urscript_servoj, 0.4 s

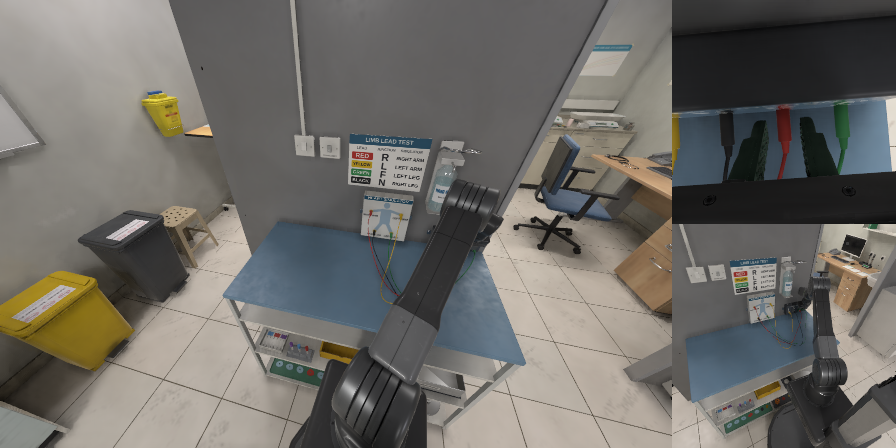R joints 20 69 44 14 45 -32, 782 -284 58, 42 4 -91, 8 -100 0, 27. Torso joints 501. Base. Camera -84 25 737, 76 24 -60, 31 -95 0
servoj([0.3431, 1.1987, 0.7710, 0.2480, 0.7893, -0.5663])
rq_move(192)
set_torso([0.501])
set_base([0.000, 0.000, 0.0000])

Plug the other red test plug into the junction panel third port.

servoj([0.3617, 1.0777, 0.8964, 0.2414, 0.8013, -0.5811])
